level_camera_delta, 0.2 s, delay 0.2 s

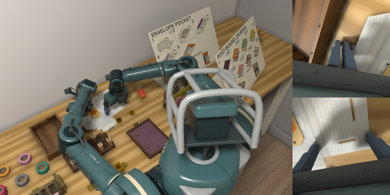R -150 995 888, -10 99 10, 70 0 71, 102. L -335 991 780, -42 87 -25, 56 47 68, 6. Base. Camera 1010, 0 72 69, 100 0 0

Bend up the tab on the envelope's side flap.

R500512500500500500501 L505500507499500501502
